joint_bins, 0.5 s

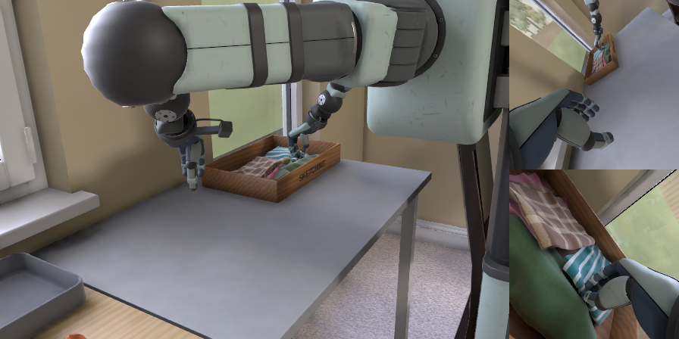R joints 102 31 -12 74 -24 7 -28, 550 -439 774, 0 -1 -100, 100 0 0, 4, tips 13 31 104, 18 48 105, 3 47 105, -11 48 102. L joints 99 74 73 129 40 0 -94, 408 183 933, 5 -8 -100, -53 84 -9, 40, tips 12 -13 104, 18 -66 105, 3 -65 106, -10 -66 102. Torso joints 744. Base. Camera -142 781 1223, 54 -77 -33, -83 -56 -4

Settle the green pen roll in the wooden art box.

132 128 126 131 128 127 128 16 127 128 129 128 128 128 128 129 128 128 128 128 128 128 128 128 128 128 128 126 128 128 128 128 128 128 128 128 128 128 128 128 128 128 128 128
